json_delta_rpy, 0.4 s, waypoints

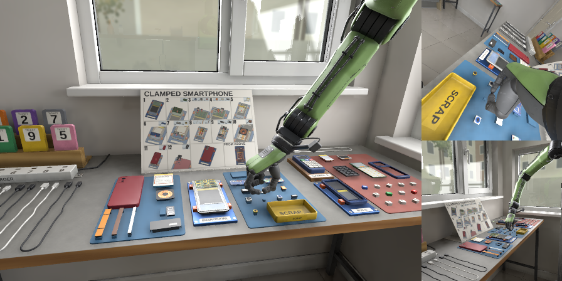R 141 -467 19, -2 1 -100, 100 1 -2, 0, tips 18 35 106, 19 55 108, 7 44 65, -10 42 57. Base. Camera 383 94 375, -16 -93 -32, -99 17 2

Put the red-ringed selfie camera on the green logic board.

{"arm": {"position": {"x": 64.4, "y": -42.0, "z": 39.7}, "rotation": {"roll": -0.2, "pitch": -0.7, "yaw": 0.0}, "thumb": {"thumb_x": 0.6, "thumb_y": 4.7, "thumb_z": -2.2}, "index": {"index_x": 1.1, "index_y": -3.9, "index_z": -1.6}, "middle": {"middle_x": 0.0, "middle_y": 1.0, "middle_z": -2.6}, "ring": {"ring_x": 0.0, "ring_y": 1.7, "ring_z": -0.8}}}
